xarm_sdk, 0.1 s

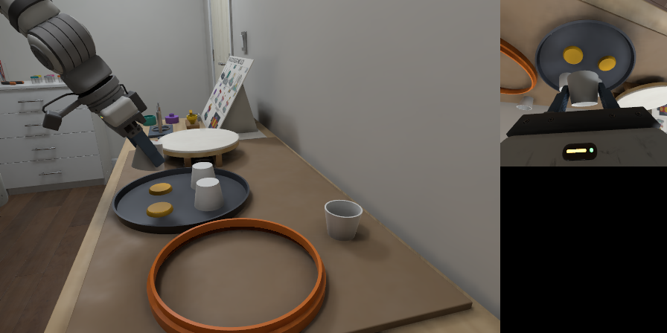R 570 80 123, 39 27 -88, -61 79 -2, 55. Camera 787 -482 316, -5 93 -36, 100 4 -3
arm.set_servo_cartesian([569.8, 80.1, 123.1, -178.6, 28.1, -141.8])
arm.set_gripper_position(422)

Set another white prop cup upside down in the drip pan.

arm.set_servo_cartesian([576.8, 68.4, 118.4, -179.5, 33.0, -148.3])
arm.set_gripper_position(407)
